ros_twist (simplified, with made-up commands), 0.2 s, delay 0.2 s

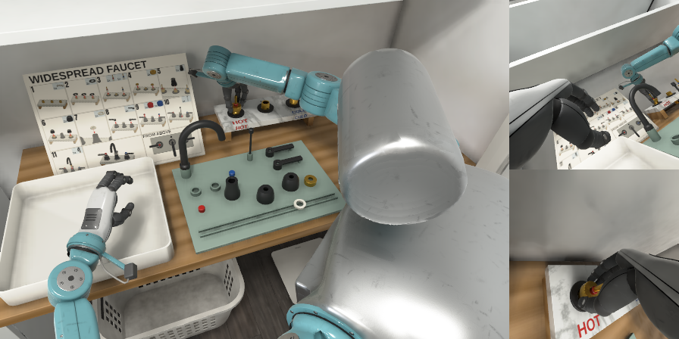R 665 -375 93, 0 -1 -100, 11 -99 1, 28, tips 17 25 124, 21 68 125, 4 69 126. L 588 109 148, 35 -78 -52, -37 39 -84, 40, tips 15 -19 124, 21 -75 125, 4 -74 125. Base. Camera 81 375 709, 40 -60 -69, -82 -57 2

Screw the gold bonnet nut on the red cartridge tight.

right_twist: {linear: {x: 0.002, y: -0.001, z: 0.001}, angular: {x: -0.01, y: 0.00, z: 1.45}}
right_gripper: {position: 0.035}
right_thumb: {thumb_x: 0.001, thumb_y: -0.013, thumb_z: 0.002}
right_index: {index_x: 0.001, index_y: 0.012, index_z: 0.002}
right_middle: {middle_x: -0.001, middle_y: 0.017, middle_z: 0.001}
left_twist: {linear: {x: 0.000, y: 0.000, z: 0.000}, angular: {x: 0.00, y: 0.00, z: 0.00}}
left_gripper: {position: 0.040}
left_thumb: {thumb_x: 0.000, thumb_y: 0.000, thumb_z: 0.000}
left_index: {index_x: 0.000, index_y: 0.000, index_z: 0.000}
left_middle: {middle_x: 0.000, middle_y: 0.000, middle_z: 0.000}
cmd_vel: {linear: {x: 0.000, y: 0.000}, angular: {z: 0.00}}
